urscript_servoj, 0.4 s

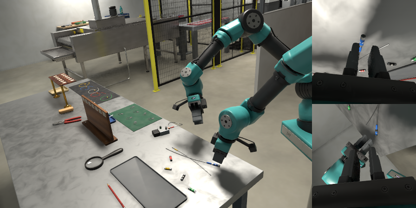R joints -6 38 91 45 49 -4, 643 -81 143, 10 80 -59, -30 -54 -78, 20. L joints -18 38 120 -50 19 28, 599 73 52, 23 -15 -96, 58 82 1, 20. Camera 855 826 673, -4 -91 -42, -99 9 -11
servoj([-0.1038, 0.6698, 1.5951, 0.7852, 0.8602, -0.0781]) # right
rq_move(201) # right
servoj([-0.3152, 0.6719, 2.0879, -0.8748, 0.3329, 0.4840]) # left
rq_move(200) # left

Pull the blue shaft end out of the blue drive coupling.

servoj([-0.2915, 0.7198, 2.0917, -1.0156, 0.2863, 0.6004]) # left
